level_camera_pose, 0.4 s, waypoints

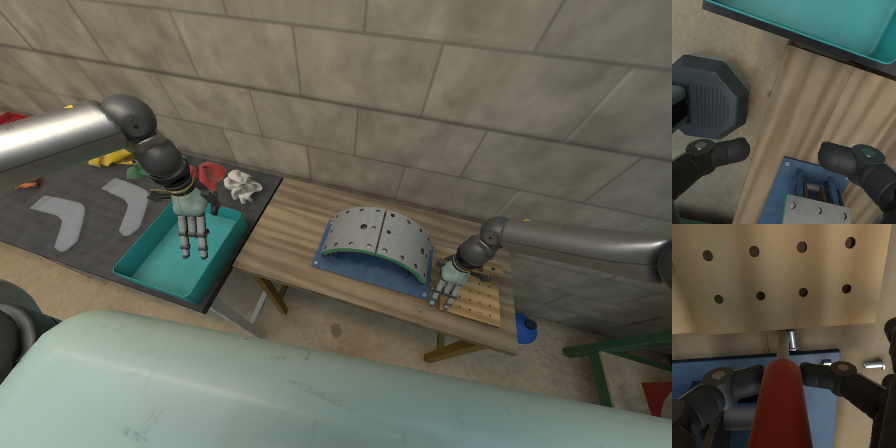R 354 790 297, -4 100 1, -30 0 -95, 19, tips 0 -21 129, 23 79 145, 0 16 131, -23 84 143. L -341 554 374, 1 100 0, 7 0 100, 45, tips 0 33 129, 23 -103 129, 0 -31 131, -23 -102 130. Base. Head 10 56. Camera 1649, 0 83 56, 100 0 0
R588698324496600501470500405019t500500500i500500500m500500500r500500500 L415639343501600500507500600045t500500500i500500500m500500500r500500500 B500500500 E500500

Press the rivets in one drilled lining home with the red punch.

R588698324495600501470499405005t500504498i500501499m500492496r500505497 Lm500499501r500501500 E501500
